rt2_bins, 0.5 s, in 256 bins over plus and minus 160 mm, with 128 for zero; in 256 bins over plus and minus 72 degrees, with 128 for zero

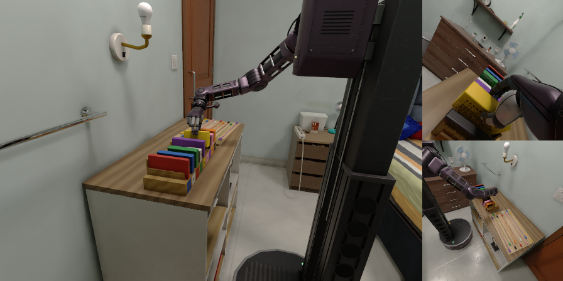R 476 -119 915, -4 31 -95, -2 95 31, 29, tips 13 17 104, 20 59 105, 5 59 105, -9 36 47, -19 35 43. Base. Camera 184 752 1214, 24 -91 -34, -96 -26 3

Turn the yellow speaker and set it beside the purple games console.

0 128 136 126 112 128 128 210 127 128 129 128 128 128 128 128 128 128 128 128 128 128 128 128 128 128
